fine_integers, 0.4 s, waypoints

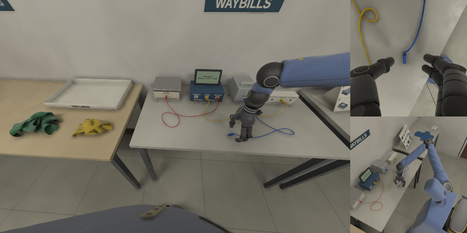R 620 -233 54, 1 0 -100, -93 -38 -1, 72, tips 0 -48 177, 15 46 178, -15 47 178. Base. Camera 135 13 637, 66 16 -73, 22 -97 0
62028,-23274,5355,-26036,17478,-177,7181,0,-4774,17683,1517,4648,17797,-1517,4667,17788,0,0,0

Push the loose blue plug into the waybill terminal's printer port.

58379,-25386,3162,-25672,17061,-702,7135,0,-4772,17689,1517,4639,17804,-1517,4659,17795,12,7,7
